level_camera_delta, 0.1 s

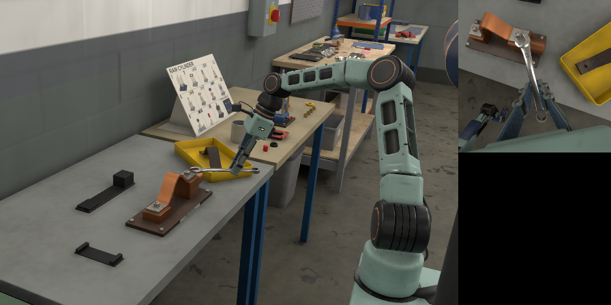R 60 603 1407, -38 92 -6, -14 1 99, 17. Base. Camera 704, 2 37 93, 100 -7 0

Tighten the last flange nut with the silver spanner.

R495499497501500500484 B500500500
